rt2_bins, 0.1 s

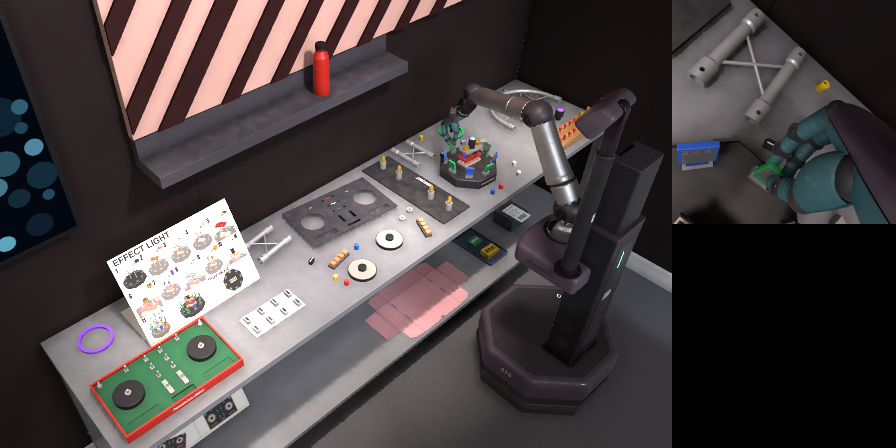R 644 -54 95, -28 1 -96, 96 9 -28, 1, tips 15 38 125, 24 55 125, 5 52 124, -10 43 56, -22 42 51. Base. Camera -693 1713 1588, 57 -48 -67, -65 -76 -1

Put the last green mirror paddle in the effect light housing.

0 128 128 128 128 128 128 255 128 121 130 129 130 129 128 131 130 128 128 128 128 128 128 128 128 128
